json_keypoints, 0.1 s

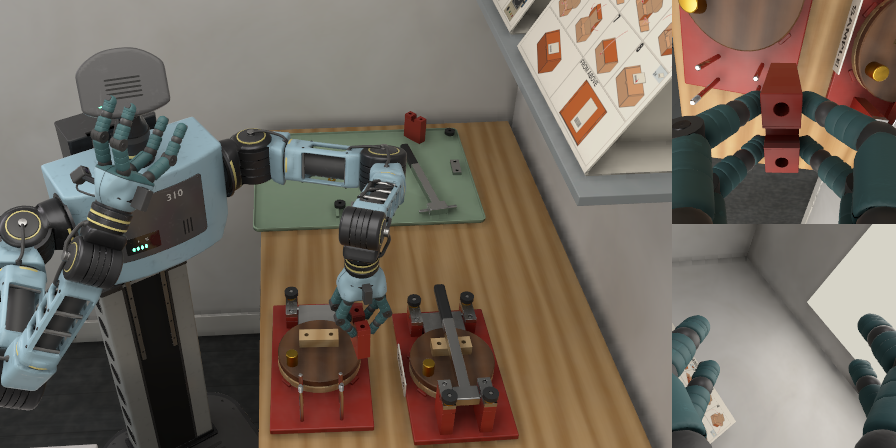R 350 -67 679, -25 60 76, 29 -70 66, 99, tips 19 -58 131, 19 58 131, -19 58 131, -19 -58 131. L 492 215 226, -1 1 -100, 36 93 0, 17, tips 19 15 130, 19 -18 131, -19 -18 131, -19 16 131. Base. Camera 1327 -394 1282, -65 43 -63, 56 83 0
{"right": {"points": [380.9, -139.7, 588.6, 333.2, -25.5, 640.1, 367.6, -108.9, 718.4], "thumb": [18.6, -57.8, 130.9], "index": [18.6, 57.9, 131.3], "middle": [-18.6, 57.9, 131.0], "ring": [-18.6, -58.0, 131.1]}, "left": {"points": [493.2, 214.4, 346.4, 498.6, 232.6, 226.4, 485.2, 197.6, 226.4], "thumb": [18.6, 15.4, 130.4], "index": [18.6, -18.2, 130.7], "middle": [-18.6, -17.9, 130.9], "ring": [-18.6, 15.7, 130.7]}, "base": [0.0, 0.0, 0.000]}

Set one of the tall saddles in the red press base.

{"right": {"points": [381.1, -141.0, 588.8, 333.3, -26.7, 640.0, 367.6, -110.1, 718.5], "thumb": [18.6, -58.2, 130.9], "index": [18.6, 57.8, 131.3], "middle": [-18.6, 57.3, 131.2]}, "left": {"points": [506.2, 166.8, 336.7, 511.6, 177.0, 216.7, 499.9, 157.3, 216.7], "thumb": [18.6, -5.7, 121.2], "index": [18.6, 14.8, 112.1], "middle": [-18.6, 16.1, 111.9], "ring": [-18.6, -16.9, 111.5]}}
